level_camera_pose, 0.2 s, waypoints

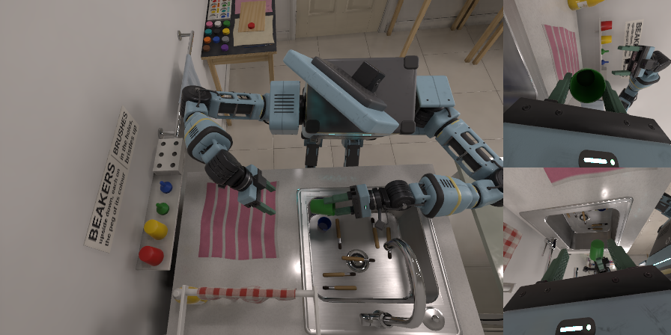R -32 818 297, 57 80 -18, 3 20 98, 72. L 151 887 291, -97 22 -6, -23 -92 32, 55. Base. Camera 1975, -10 89 45, 99 11 0
R492705324557580482503520598072 L538722323403522494477408532055 B500500500

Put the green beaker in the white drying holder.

R499706325568571482507518598075 L533718323401512488485404523052 B499500500
